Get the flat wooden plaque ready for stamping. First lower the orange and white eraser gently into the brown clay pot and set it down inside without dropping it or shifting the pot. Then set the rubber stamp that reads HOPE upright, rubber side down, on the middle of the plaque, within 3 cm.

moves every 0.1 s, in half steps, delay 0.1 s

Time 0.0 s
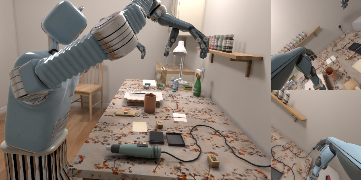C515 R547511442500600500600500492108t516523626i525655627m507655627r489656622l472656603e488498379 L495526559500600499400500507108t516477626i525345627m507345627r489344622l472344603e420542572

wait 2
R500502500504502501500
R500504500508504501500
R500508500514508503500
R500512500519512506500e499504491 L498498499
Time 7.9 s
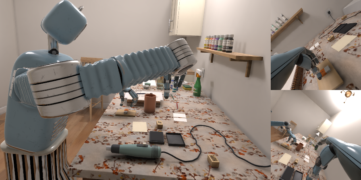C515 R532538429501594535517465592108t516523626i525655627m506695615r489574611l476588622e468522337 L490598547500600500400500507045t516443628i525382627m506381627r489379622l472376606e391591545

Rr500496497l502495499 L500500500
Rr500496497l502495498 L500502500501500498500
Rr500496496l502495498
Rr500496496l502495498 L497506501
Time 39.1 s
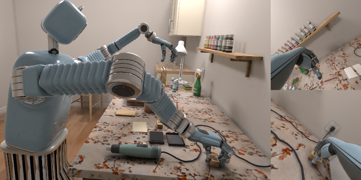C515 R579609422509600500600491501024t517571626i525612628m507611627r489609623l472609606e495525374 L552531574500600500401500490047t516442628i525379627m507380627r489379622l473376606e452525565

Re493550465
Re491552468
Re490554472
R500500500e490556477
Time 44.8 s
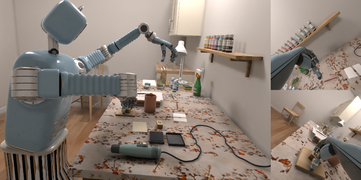C515 R489606545503600508525491596055t516553628i525625628m507624627r489625622l472627607e492543433 L552531574500600500401500490047t516442628i525379627m507380627r489379622l473376606e452525565

R499482497
R500466500
R502446501
R500428496
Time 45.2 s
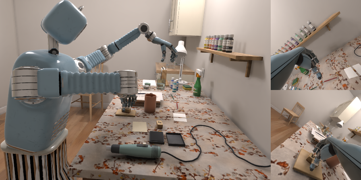C515 R489601545503600508525491596055t516554628i525625628m507624627r489625622l472627607e492540433 L552531574500600500401500490047t516442628i525379627m507380627r489379622l473376606e452525565

R498416484499500502500e505430483
R493410474e505422472
R491406464
R490418461
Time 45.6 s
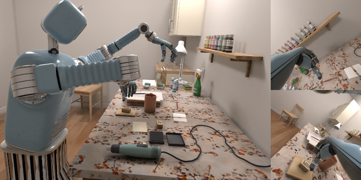C515 R489582541502600508525491596055t516554628i525625628m507624627r489625622l472627607e494526429 L552531574500600500401500490047t516442628i525379627m507380627r489379622l473376606e452525565

R490440470
R494464483
R497484490
hold
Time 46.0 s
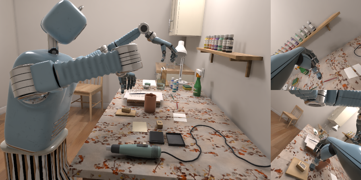C515 R487571536502600508525492596055t516554628i525625628m507624627r489625622l472627607e494516422 L552531574500600500401500490047t516442628i525379627m507380627r489379622l473376606e452525565

hold
hold
hold
hold
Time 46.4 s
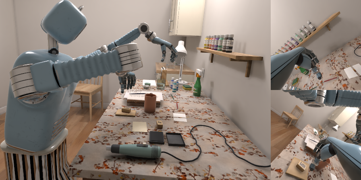C515 R487571536502600508525492596055t516554628i525625628m507624627r489625622l472627607e494516422 L552531574500600500401500490047t516442628i525379627m507380627r489379622l473376606e452525565

hold
hold
hold
hold
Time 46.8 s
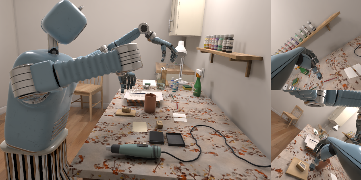C515 R487571536502600508525492596055t516554628i525625628m507624627r489625622l472627607e494516422 L552531574500600500401500490047t516442628i525379627m507380627r489379622l473376606e452525565

done
